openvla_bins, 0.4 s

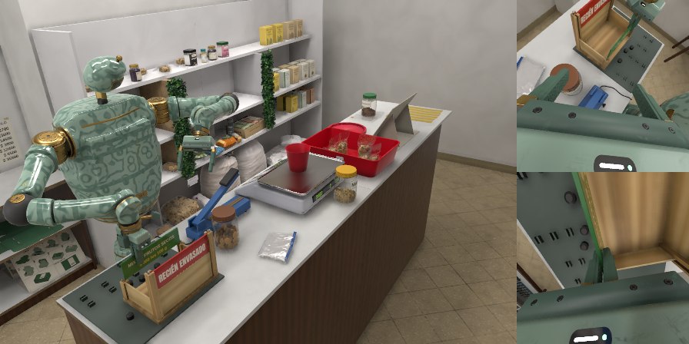R -388 285 1309, 6 90 44, 79 23 -57, 4. L -235 -15 1496, -10 95 -29, -98 -4 19, 110. Base. Camera 942, -5 -90 -44

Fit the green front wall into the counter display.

127 131 130 126 128 128 1 128 128 128 128 128 128 255 128 128 128
